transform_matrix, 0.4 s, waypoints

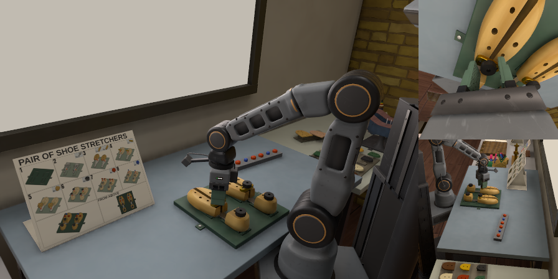R 300 -122 75, 1 0 -100, -5 -100 0, 37. Base. Camera 306 690 600, 3 -92 -40, -100 -6 5
matrix: 0.999 -0.049 0.005 0.300 -0.049 -0.999 -0.004 -0.122 0.005 0.004 -1.000 0.075; gripper: 0.037
base: 0.000 0.000 0.000

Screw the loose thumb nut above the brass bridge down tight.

matrix: 0.629 0.777 0.004 0.300 0.777 -0.629 0.003 -0.123 0.005 0.001 -1.000 0.075
